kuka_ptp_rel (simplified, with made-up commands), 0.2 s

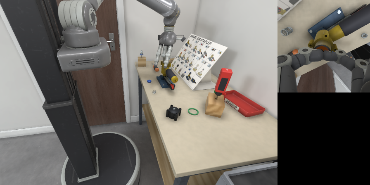R joints -68 63 -73 115 50 76 73, 533 118 978, 0 0 -100, -68 -73 0, 0, tips 0 -12 153, 30 112 168, 0 7 152, -30 112 168. Torso joints 861. Base. Camera 121 -681 1295, 22 81 -54, 96 -27 -1

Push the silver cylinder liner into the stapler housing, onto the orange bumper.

PTP_REL {A1 0.39, A2 0.63, A3 0.75, A4 -0.05, A5 1.06, A6 -0.58, A7 -0.20}
GRIP(4.1)
SET_thumb({thumb_x 0.0, thumb_y -2.8, thumb_z 1.0})
SET_index({index_x 0.0, index_y -3.9, index_z 2.7})
SET_middle({middle_x 0.0, middle_y 4.0, middle_z 1.8})
SET_ring({ring_x 0.0, ring_y -2.2, ring_z 1.5})
